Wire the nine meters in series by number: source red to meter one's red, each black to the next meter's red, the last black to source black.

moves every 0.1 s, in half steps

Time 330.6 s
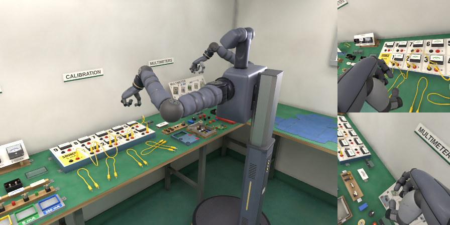C522 R550602692494598480404500529011t517528606i517566608m507544574r490541566l479540559e647593705 L449616556509599513599493488013t517473606i517433607m507457574r490460566l479461560e501588475

L465518445494462500500
L467518445496462501500
L468520443496464501500
L468520443494464500500
L466518443494462500500
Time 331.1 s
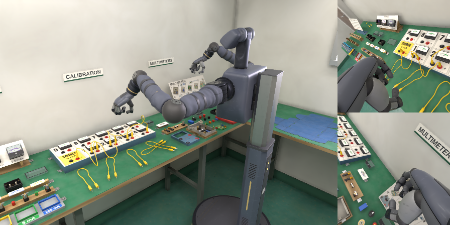C522 R551602692494598481404500529011t517528606i517566608m507544574r490541566l479540559e647593705 L440621540505599510597493523013t517473606i517433607m507457574r490460566l479461560e504588473

L465518445496462499500
L467518445496464499500
L467518445496464501500
L467518445496462501500
L465518445496462501500
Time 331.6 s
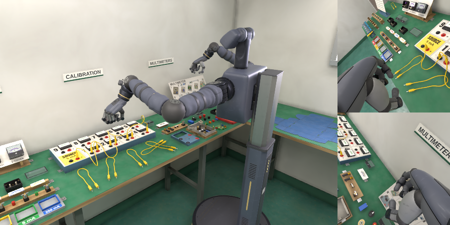C522 R550602692494598480404500529011t517528606i517566608m507544574r490541566l479540559e647593705 L431626526502600509583494555013t517473606i517433607m507457574r490460566l479461560e503589474

L467522445494464500500
L466526447494464500500
L468538450496466501500
L471556453496468499500
L474574456496470499500
